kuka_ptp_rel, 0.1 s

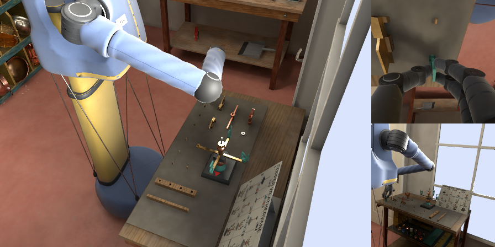R joints 72 5 -109 103 -57 -21 5, 487 243 59, -5 27 -96, -100 5 7, 0, tips 0 -11 176, 15 9 178, -15 11 177. Torso joints 905. Base. Camera 887 -1278 1413, -24 65 -72, 95 32 -3

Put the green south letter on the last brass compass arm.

PTP_REL {A1 0.32, A2 0.05, A3 0.25, A4 0.43, A5 -0.36, A6 0.12, A7 0.43}
